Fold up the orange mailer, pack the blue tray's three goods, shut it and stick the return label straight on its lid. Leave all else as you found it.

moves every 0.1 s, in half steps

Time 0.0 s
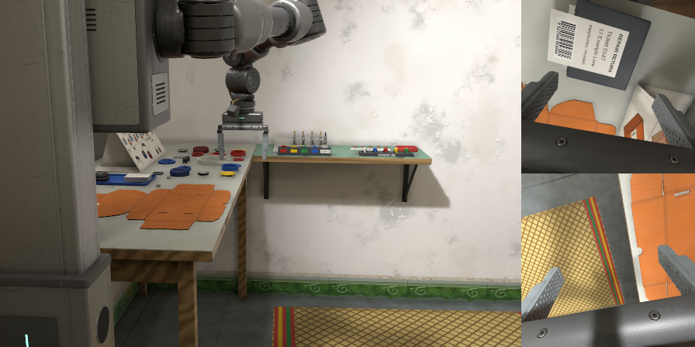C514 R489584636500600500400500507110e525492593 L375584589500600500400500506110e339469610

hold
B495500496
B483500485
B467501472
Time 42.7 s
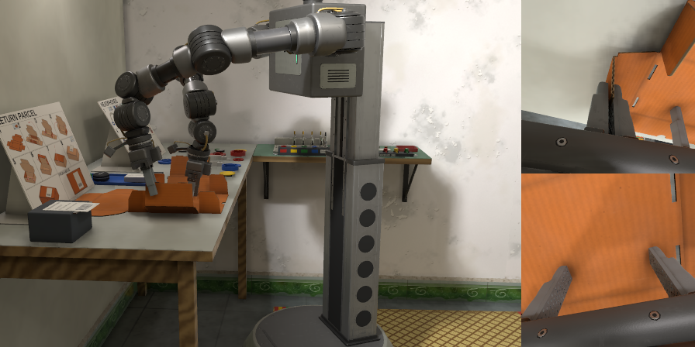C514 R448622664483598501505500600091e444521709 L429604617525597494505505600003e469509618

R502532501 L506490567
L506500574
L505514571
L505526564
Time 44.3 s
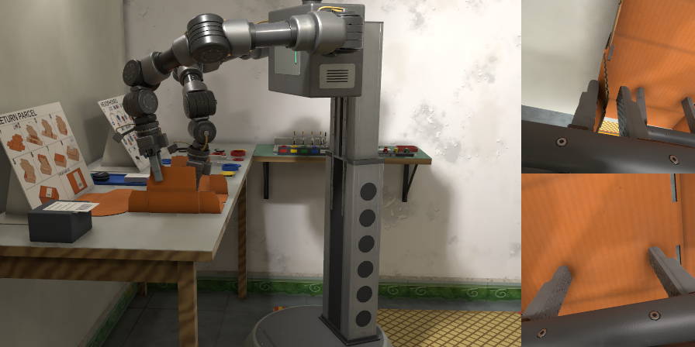C514 R448622664483599501505500600091e444521708 L431599633522598499505500600022e469503614

L537466419500500532538e559466354
L544452438502500533540
R502532501 L546458471502482523540
L544480498503454509540e531488458
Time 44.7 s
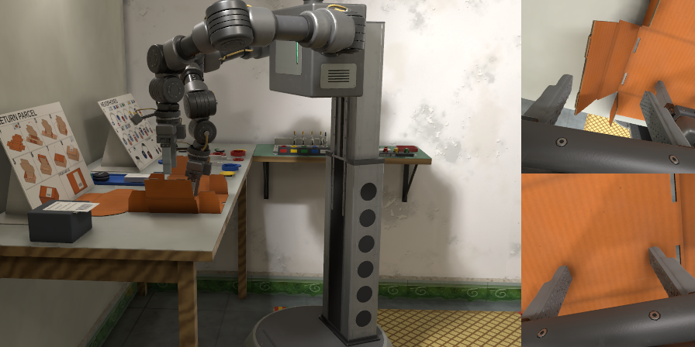C514 R448622664483598501505500600091e444521709 L441589622501600500497500600087e484496586

L544502513504434498529e508492488
L546508514503426495500e503500495
L550508512503424495500e507510493
Re501518506 L552508513504424493500e509518489
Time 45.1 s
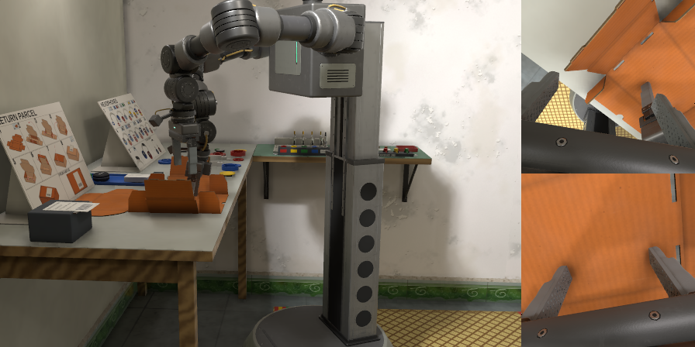C514 R448622664483599501505500600091e444521708 L451589625502600503448498585109e488496581

L549514513506426494500e508522488
L542524513505426496500
L534536511503426495500
L523546506503426495500
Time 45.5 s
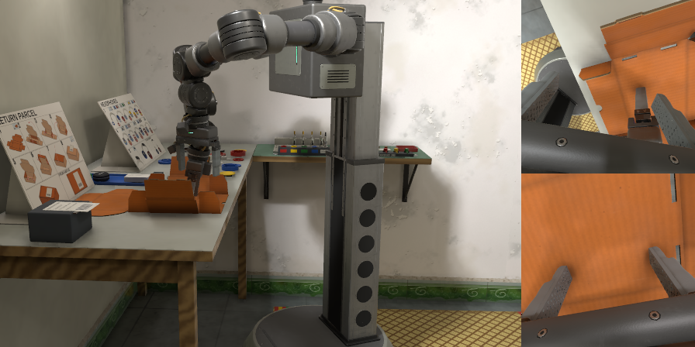C514 R448622664483599501505500600091e444521709 L458593628502600507415498553109e492502576

L515554503503426495500
L510558499505426496500
L507560497505444496500
L503558495502472497500
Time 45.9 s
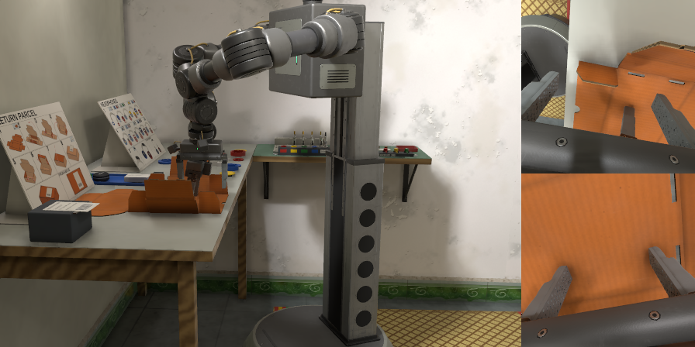C514 R448622664483599501505500600091e444521709 L461604629501599510400501506109e494512575

L499558497
L499558497500500500500
L491550496
L476534496
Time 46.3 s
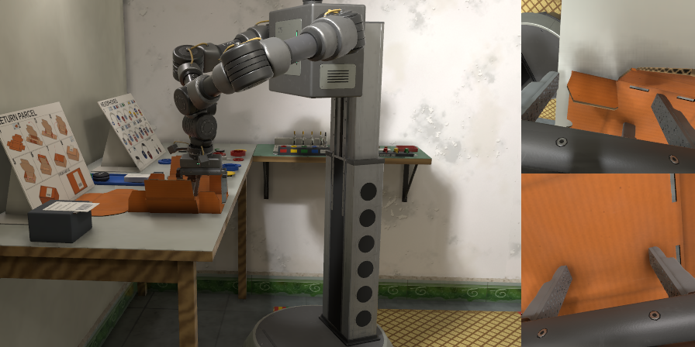C514 R448622664483599501505500600091e444521708 L460614629501599510400501505109e494519576

L468508498501500503500
L465480498502500508500
L460464499501500513500
L452464499501500513500
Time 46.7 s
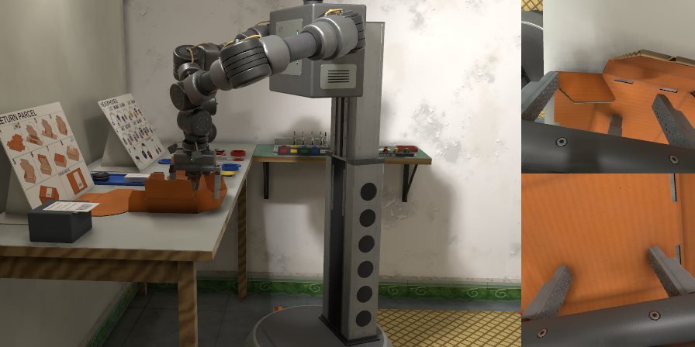C514 R448622664482598501505500600091e444521708 L455610630497599510400497505110e493518577

L444472501501500513500
L438480502502500516500
L437490504502500516500
L437502504502500516500
